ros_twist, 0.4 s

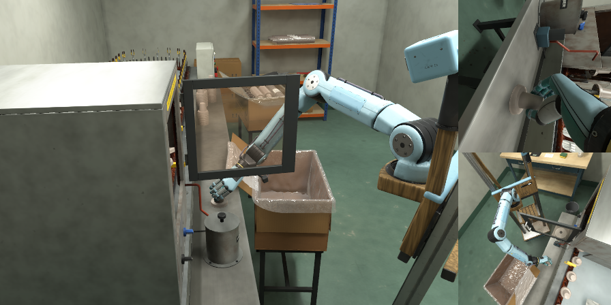R 895 57 783, 66 31 -69, -43 90 0, 24, tips 14 26 124, 21 67 126, 4 62 125, -12 60 122, -27 61 109. Camera -39 1036 1574, 61 -68 -41, -75 -66 -2

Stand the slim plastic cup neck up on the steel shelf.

twist: {linear: {x: 0.002, y: -0.001, z: -0.003}, angular: {x: 0.00, y: 0.00, z: 0.00}}
gripper: {position: 0.026}
thumb: {thumb_x: -0.002, thumb_y: -0.024, thumb_z: 0.005}
index: {index_x: 0.001, index_y: 0.026, index_z: 0.005}
middle: {middle_x: 0.000, middle_y: 0.006, middle_z: 0.002}
ring: {ring_x: 0.000, ring_y: 0.003, ring_z: 0.000}
little: {little_x: 0.000, little_y: 0.003, little_z: 0.000}
